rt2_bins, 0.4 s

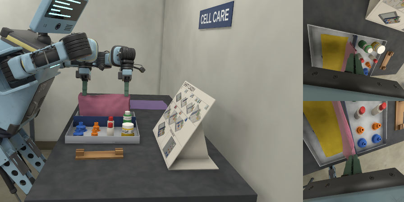R 337 -109 171, 1 -26 -97, 6 -96 26, 2. L 547 -93 172, 2 -26 -97, 6 -96 26, 2. Base. Camera 586 -1484 462, 6 97 -22, 100 -5 5

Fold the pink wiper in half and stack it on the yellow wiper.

0 129 123 120 128 128 128 248 128 123 120 128 128 128 248 128 128 128
